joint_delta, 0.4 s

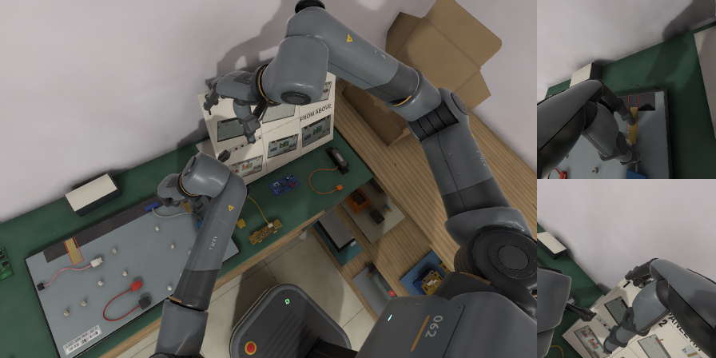R joints 67 62 -39 98 -117 86 -137, 602 -146 274, 0 0 -100, 100 0 0, 96, tips 17 -13 122, 29 106 124, 6 107 125, -18 107 121. L joints 55 15 -57 78 28 -97 80, 612 -3 32, -23 4 -97, -91 -37 20, 29, tips 10 -1 123, 24 -50 124, 6 -44 66, -13 -42 59. Torso joints 613. Base. Camera 367 117 733, 17 -43 -89, -72 -67 18

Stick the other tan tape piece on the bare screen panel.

R500500500499500500500500 L505496501488503505496501t500500500i500499500m500500500r500500501
